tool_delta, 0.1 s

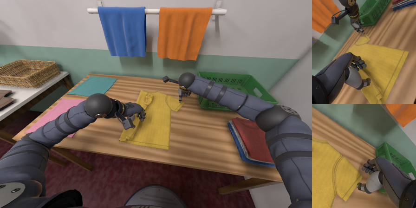R 160 437 498, 1 100 3, 36 -4 93, 43, tips 15 18 125, 21 76 125, 4 76 125, -12 76 122, -28 78 109. L -87 413 292, 2 100 2, -63 3 -78, 38, tips 15 -20 124, 21 -73 126, 4 -74 125, -13 -73 122, -28 -76 109. Base. Head 8 45. Camera 502, 0 71 71, 100 0 0

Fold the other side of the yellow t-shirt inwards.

R500500504500500501499t500500500i500500500r500501500l500500500 L533492510500500503499t500500500i500500500m500501500r500499500l500500500 B500500500
